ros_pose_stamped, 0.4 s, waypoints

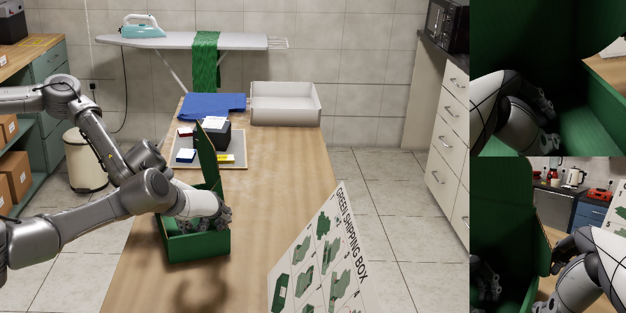R 792 -160 131, 11 48 -87, 99 -2 11, 51, tips 13 18 134, 24 87 136, 6 84 135, -11 85 131. L 783 -46 25, -1 -41 -91, -100 -3 2, 20, tips 16 -33 134, 25 -68 136, 7 -69 136, -11 -66 130. Base. Camera 626 -1158 792, 21 87 -44, 97 -23 1
right_pose: {position: {x: 0.7917, y: -0.1597, z: 0.1311}, orientation: {x: -0.679, y: -0.688, z: -0.218, w: 0.136}}
right_gripper: {position: 0.0514}
right_thumb: {thumb_x: 0.0132, thumb_y: 0.0178, thumb_z: 0.1340}
right_index: {index_x: 0.0245, index_y: 0.0872, index_z: 0.1359}
right_middle: {middle_x: 0.0063, middle_y: 0.0837, middle_z: 0.1353}
right_ring: {ring_x: -0.0111, ring_y: 0.0845, ring_z: 0.1310}
left_pose: {position: {x: 0.7827, y: -0.0465, z: 0.0255}, orientation: {x: 0.703, y: -0.680, z: 0.144, w: 0.155}}
left_gripper: {position: 0.0196}
left_thumb: {thumb_x: 0.0157, thumb_y: -0.0330, thumb_z: 0.1339}
left_index: {index_x: 0.0252, index_y: -0.0684, index_z: 0.1357}
left_middle: {middle_x: 0.0066, middle_y: -0.0691, middle_z: 0.1356}
left_ring: {ring_x: -0.0114, ring_y: -0.0655, ring_z: 0.1302}
base: {forward: 0.0000, left: 0.0000, turn_left: 0.000}

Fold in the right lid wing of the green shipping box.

right_pose: {position: {x: 0.7831, y: -0.1237, z: 0.1345}, orientation: {x: -0.688, y: -0.671, z: -0.272, w: 0.038}}
right_gripper: {position: 0.0474}
right_thumb: {thumb_x: 0.0130, thumb_y: 0.0175, thumb_z: 0.1343}
right_index: {index_x: 0.0252, index_y: 0.0785, index_z: 0.1344}
left_pose: {position: {x: 0.7806, y: -0.0464, z: 0.0121}, orientation: {x: 0.704, y: -0.676, z: 0.141, w: 0.166}}
left_gripper: {position: 0.0193}
left_thumb: {thumb_x: 0.0159, thumb_y: -0.0328, thumb_z: 0.1339}
left_index: {index_x: 0.0252, index_y: -0.0682, index_z: 0.1357}
left_middle: {middle_x: 0.0066, middle_y: -0.0691, middle_z: 0.1355}
left_ring: {ring_x: -0.0135, ring_y: -0.0801, ring_z: 0.1357}
base: {forward: -0.0002, left: 0.0000, turn_left: 0.000}
